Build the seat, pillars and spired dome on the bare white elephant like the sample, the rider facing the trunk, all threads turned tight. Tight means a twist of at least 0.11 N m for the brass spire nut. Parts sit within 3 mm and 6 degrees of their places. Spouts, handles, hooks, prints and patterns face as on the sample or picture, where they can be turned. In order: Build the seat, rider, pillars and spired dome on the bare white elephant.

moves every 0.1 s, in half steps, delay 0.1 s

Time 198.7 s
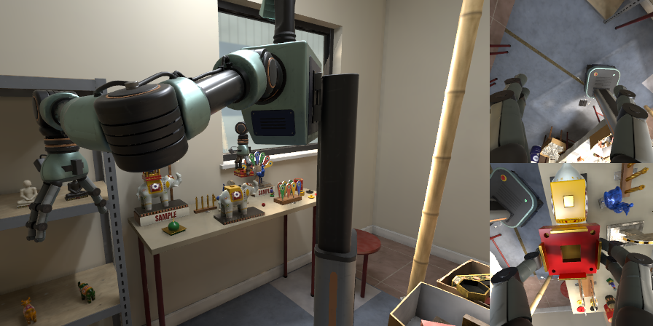C510 R495577609500600499450501587074t500454646i512545647m488545647e571512585 L406555387500600501536499593126t500575645i512426647m488426647e468506337

R500520496
R502516496
hold
hold
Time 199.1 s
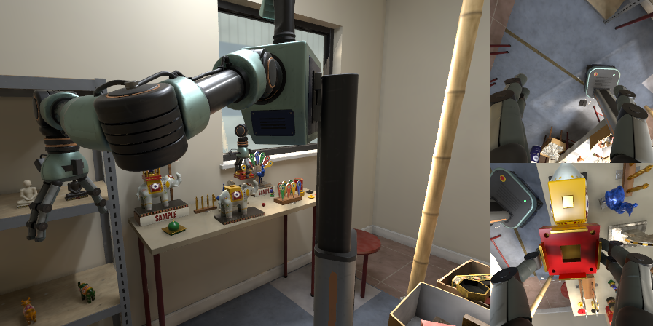C510 R495580609500600499451501587074t500454646i512545647m488545647e570516583 L406555387500600501536499593126t500575645i512426647m488426647e468505337

hold
hold
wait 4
R487504491
R470508480
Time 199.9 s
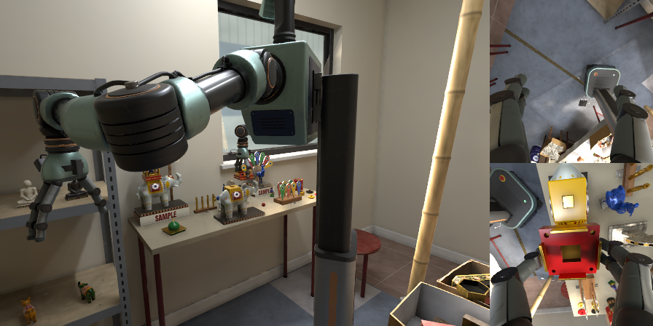C510 R495581609500600499451501587074t500454646i512545647m488545647e570517583 L406555387500600501536499593126t500575645i512426647m488426647e468505337

R452512470502498501500
R447514467
R446516465
R453516468
